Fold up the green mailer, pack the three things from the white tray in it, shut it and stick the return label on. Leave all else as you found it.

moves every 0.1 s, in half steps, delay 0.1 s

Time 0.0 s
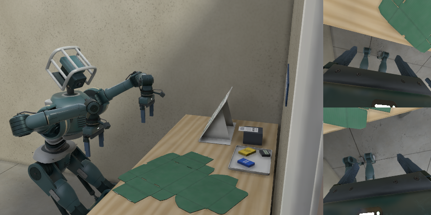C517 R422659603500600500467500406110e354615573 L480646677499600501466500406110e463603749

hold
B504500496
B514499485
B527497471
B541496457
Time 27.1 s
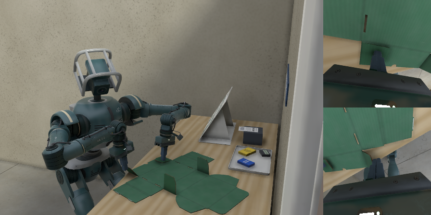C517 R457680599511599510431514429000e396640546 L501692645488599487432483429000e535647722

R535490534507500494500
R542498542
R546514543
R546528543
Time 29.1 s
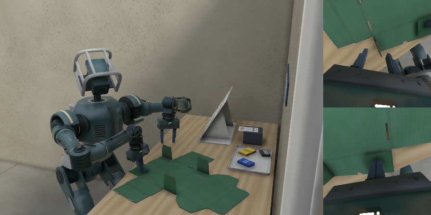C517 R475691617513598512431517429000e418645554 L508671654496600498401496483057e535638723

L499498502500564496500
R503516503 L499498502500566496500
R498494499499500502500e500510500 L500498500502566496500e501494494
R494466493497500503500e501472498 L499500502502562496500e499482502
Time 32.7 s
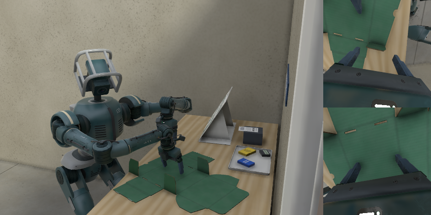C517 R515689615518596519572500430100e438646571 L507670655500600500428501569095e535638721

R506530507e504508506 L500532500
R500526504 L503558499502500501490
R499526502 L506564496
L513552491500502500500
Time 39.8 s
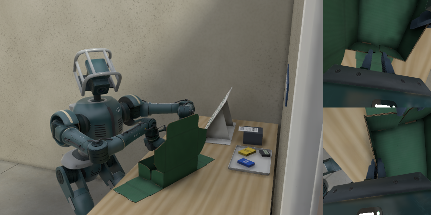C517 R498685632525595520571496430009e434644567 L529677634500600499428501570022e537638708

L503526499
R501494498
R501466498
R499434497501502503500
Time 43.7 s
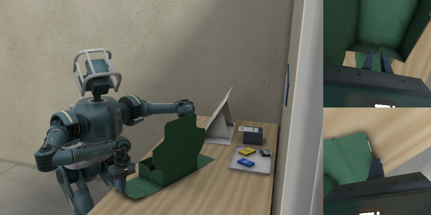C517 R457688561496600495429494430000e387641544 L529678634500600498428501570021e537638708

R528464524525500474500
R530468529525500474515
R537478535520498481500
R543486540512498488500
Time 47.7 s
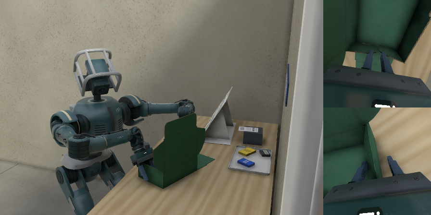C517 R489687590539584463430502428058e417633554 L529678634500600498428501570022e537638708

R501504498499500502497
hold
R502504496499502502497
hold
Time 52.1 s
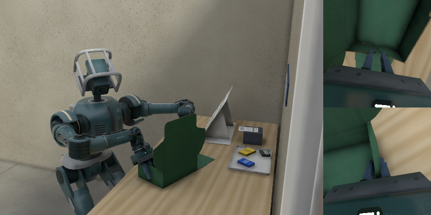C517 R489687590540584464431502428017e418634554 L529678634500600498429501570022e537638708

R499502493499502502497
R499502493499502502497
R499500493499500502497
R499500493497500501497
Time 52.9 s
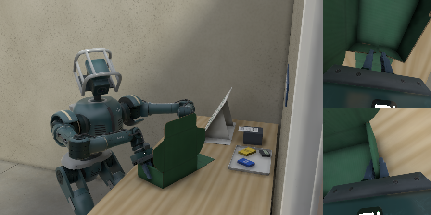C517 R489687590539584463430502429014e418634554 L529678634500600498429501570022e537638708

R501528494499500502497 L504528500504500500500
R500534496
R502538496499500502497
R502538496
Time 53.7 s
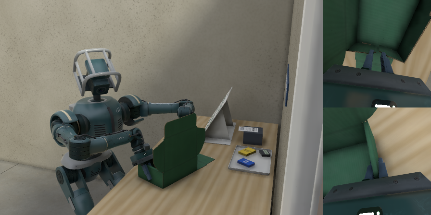C517 R488688590538585463429501430010e418635554 L529678634500600499429501570022e537638707

hold
hold
R503542497
R503546497
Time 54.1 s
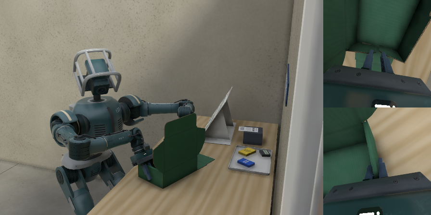C517 R488688590538585463429501430009e418635554 L529678634500600499429501570022e537638707

R503536497
R503526497e500502500
R504534495
R504542495498496499503
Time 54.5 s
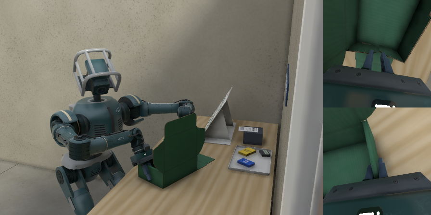C517 R488689590537585463429501430009e418634554 L529678634500600499429501570022e537638707

R504534495
R504524495
R505530494
R505538494
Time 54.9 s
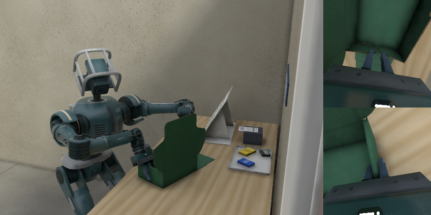C517 R488689590537586465430501429012e418634554 L529678634500600499429501570022e537638707

R505530494495500497500
R503514493495500497514
R503492493
R505468494496500498500
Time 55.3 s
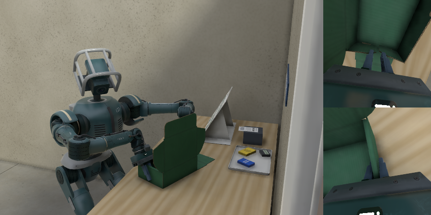C517 R488689590537586465430502429013e418634554 L529678634500600499429501570022e537638707

R503442497507500510500
R501428503519500522500e498458504
R497428505527500528500e501458507
R498436508530500531500
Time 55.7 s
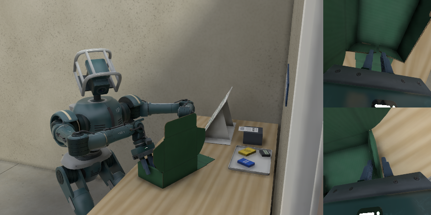C517 R488679590531590470430500429027e417629554 L529678634500600499429501570022e537638707

R499462506524502533500
R503488503515502534500
R504502500510502535500
R503504499511502534497e536488528
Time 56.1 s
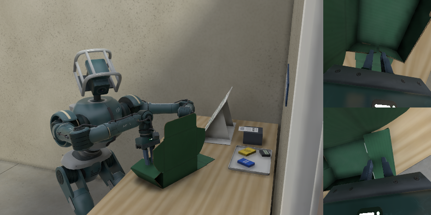C517 R487669591508599486430496429026e421625557 L529678633500600499429501570021e537638707

R503504499508502521500
R503504499503502508497
R503506499499500502500
R503504499500500500497
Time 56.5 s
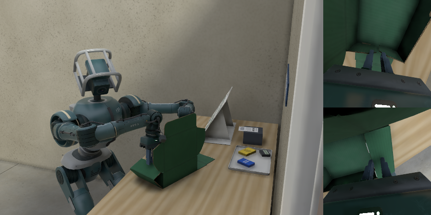C517 R488670591492599491430489429021e426623561 L529678633500600499429501570021e537638707

hold
R503502499500500500497
hold
R503504499500500500497
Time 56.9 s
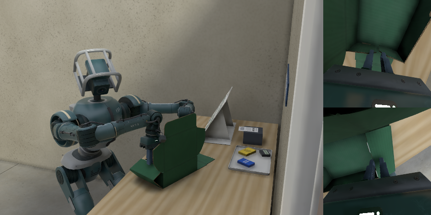C517 R488670591492599491430489429015e426623561 L529678633500600499429501570021e537638707

hold
R503502499500500500497
R503502499
R503502499499500502497
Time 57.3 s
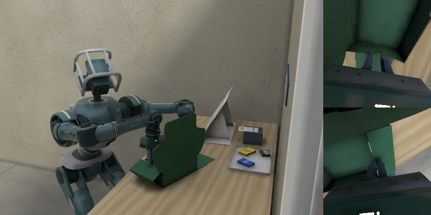C517 R487670592493599491430489429007e426624561 L529678633500600499429501570021e537638707

hold
hold
R501472498500500500540e492470503
R498444495503500497540e481448502
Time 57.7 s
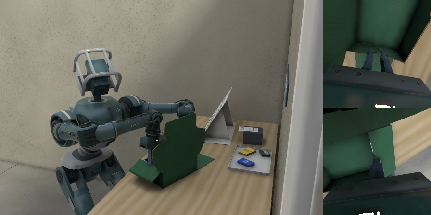C517 R487670592492599491430488429000e426623561 L529678633500600499429501570021e537638707

R492438490516500485540
R485456484528500473540
R481474480538500465540
R483488479543500460540
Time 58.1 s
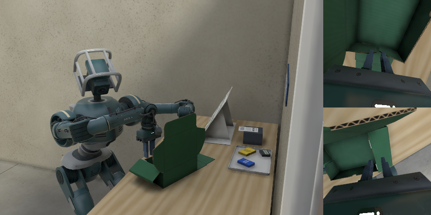C517 R485659590503600501430502429029e418618557 L529678633500600499429501570021e537638707

R485504480542500462540
R486516483538500465540
R489532486531500470540
R491546487527500475540
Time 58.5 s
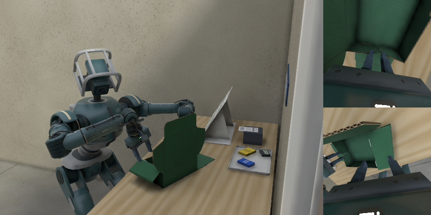C517 R481658586530591529436541435065e397630547 L529678633500600499429501570021e537638707

R493556490523500478537
R493556490520500481500
R497536492512500488500
R502514496e485506500
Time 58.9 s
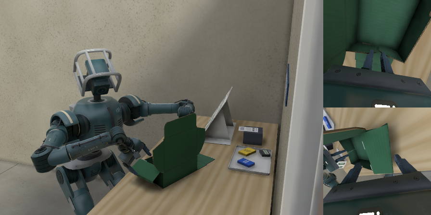C517 R479668584544578544445562445101e384643544 L529678633500600499429501570021e537638707

hold
R503502499
hold
hold
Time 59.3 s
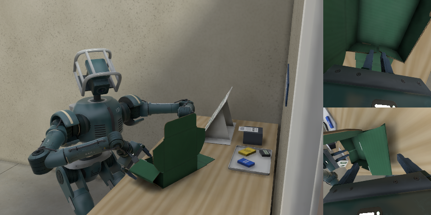C517 R479669583546576545446564446110e382644544 L529678633500600499429501570021e537638707

hold
hold
R505504498
hold
R505504498
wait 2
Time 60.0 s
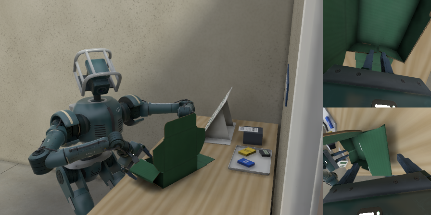C517 R479670583546577545446564446110e382644544 L529678633500600499429501570021e537638707

R513512510
R523520522
R529518527
R531506528499500502500
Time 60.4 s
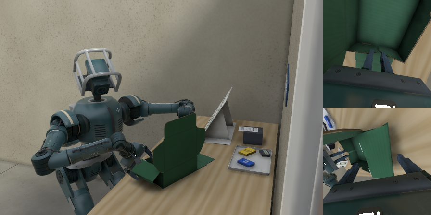C517 R482672586546577545446564446110e385645544 L529678633500600499429501570021e537638707

R531496528497500503500
R531490528496500505497
R531496528492500507500
R530502525488500512497
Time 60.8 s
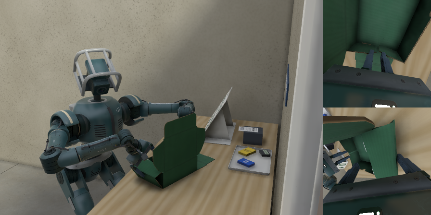C517 R488671592544579543444562444107e393644545 L529678633500600499429501570021e537638707

R522510519484500517500e554468512
R515512511482500520497e551466515
R505516503479500521500e543464516
R502518496477500522497e543466517
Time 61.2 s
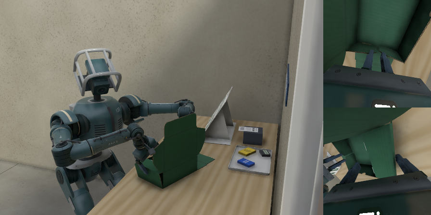C517 R491673595533588533438547437102e404638548 L529678633500600499429501570021e537638707

R501516494472502522500e542468519
R501512494469502519497
R501512494467502514500
R499512493466502511497
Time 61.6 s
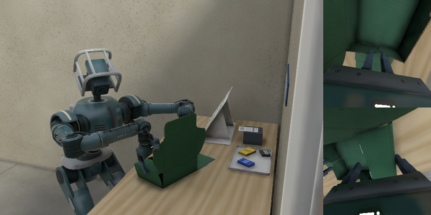C517 R491676595520597513432524431096e413631552 L529678633500600499429501570021e537638707

R501510494465502513500
R501510494466504511497
R503518495470504497500
R502528492473500483497
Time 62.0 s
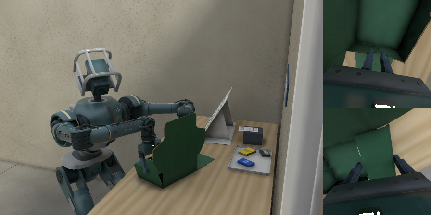C517 R490678593513598489429502429090e420625557 L529678633500600499429501570021e537638707

R502532492476498476500
R502530490476500476497
R501528489478500477500
R497526488480500477497e493498497
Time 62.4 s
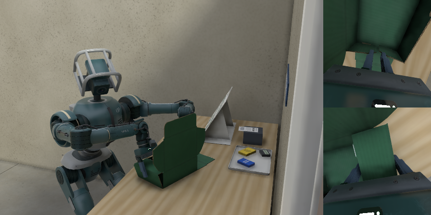C517 R490683592529591471429500429085e420625557 L529678633500600499429501570021e537638707

R491522487485500484500
R489518486491500491497
R493512490
R499508497500500500497
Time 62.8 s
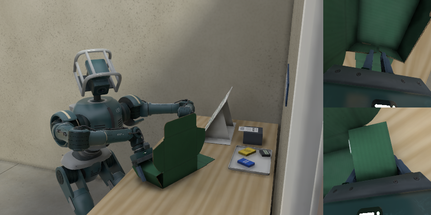C517 R488687589539584462430501429079e418625555 L529678633500600499429501570021e537638707

R502504501
R502504501502500501497
R502504501502500501497
R502504501499500502497
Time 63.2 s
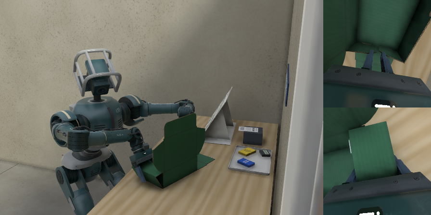C517 R488687589539584463430501429079e417625555 L529678633500600499429501570021e537638707

R502504501499500502497
R504506502500500500497
R504512502502500501497
R502520501
R504526502
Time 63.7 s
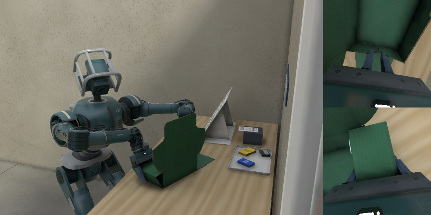C517 R488687589538584462429500429079e417625555 L529678633500600499429501570021e537638707

R504530502500500500500
R503536499
R503536499
hold
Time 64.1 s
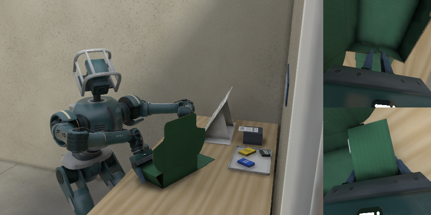C517 R488688589539585465429503429079e417627554 L529678633501600499429501570021e537638707

R502534496
hold
R502532496
hold
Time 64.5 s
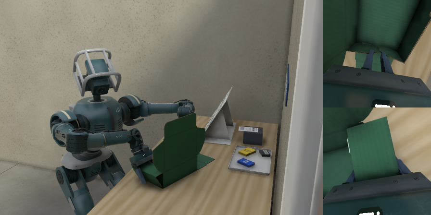C517 R488689589539585466430504429079e416627554 L529678633501600498429502570021e537638707

hold
hold
hold
hold
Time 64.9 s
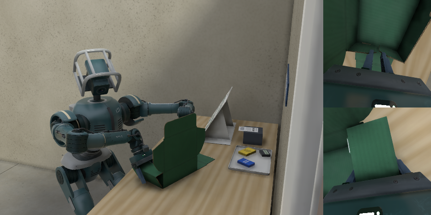C517 R488689589539586466430505429079e416627554 L529678633501600499429501570021e537638707

hold
hold
R500510496490500502531
R500492496
